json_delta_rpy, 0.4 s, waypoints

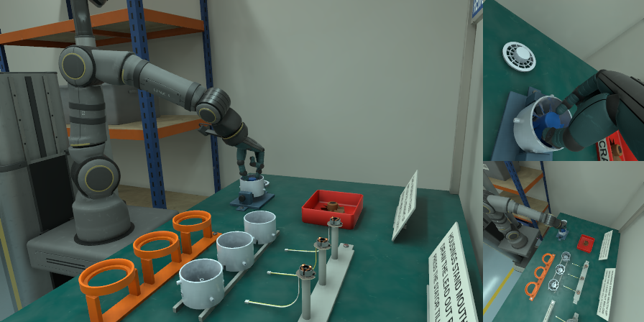R 424 155 69, 0 0 -100, 57 82 0, 14, tips 13 20 104, 13 55 105, 6 38 53. Base. Camera 708 -622 313, -36 90 -24, 93 36 -6

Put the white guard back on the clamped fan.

{"arm": {"position": {"x": -12.5, "y": 59.9, "z": 25.5}, "rotation": {"roll": -0.1, "pitch": 0.0, "yaw": 4.3}, "grip": 0.29, "thumb": {"thumb_x": -0.1, "thumb_y": -5.8, "thumb_z": -0.1}, "index": {"index_x": -0.1, "index_y": 9.4, "index_z": -0.4}, "middle": {"middle_x": -0.5, "middle_y": -1.5, "middle_z": 7.8}}}
